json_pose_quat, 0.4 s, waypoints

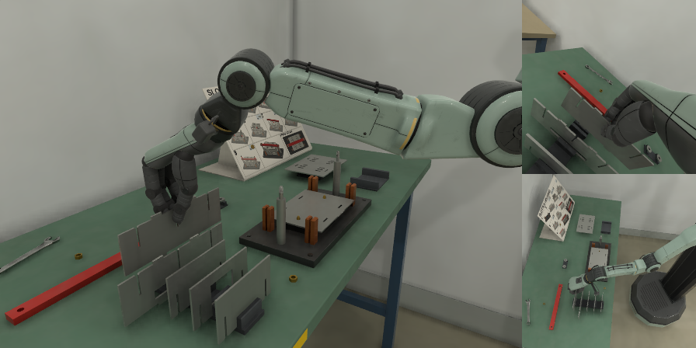R 829 -64 122, 6 -2 -100, 94 -32 6, 0, tips 20 49 148, 27 67 150, 6 64 149, -17 61 145. Base. Camera 623 490 390, 10 -94 -33, -100 -10 -2
{"arm": {"position": [0.829, -0.064, 0.122], "rotation": [0.024, 0.813, 0.582, 0.017], "gripper": 0.000, "thumb": [0.020, 0.049, 0.148], "index": [0.027, 0.067, 0.150], "middle": [0.006, 0.064, 0.149], "ring": [-0.017, 0.061, 0.145]}, "base": [0.000, 0.000, 0.000]}

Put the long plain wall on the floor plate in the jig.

{"arm": {"position": [0.733, -0.181, 0.175], "rotation": [0.022, 0.813, 0.582, 0.014], "thumb": [0.023, 0.071, 0.138], "index": [0.026, 0.052, 0.144], "middle": [0.006, 0.059, 0.147], "ring": [-0.016, 0.059, 0.144]}}
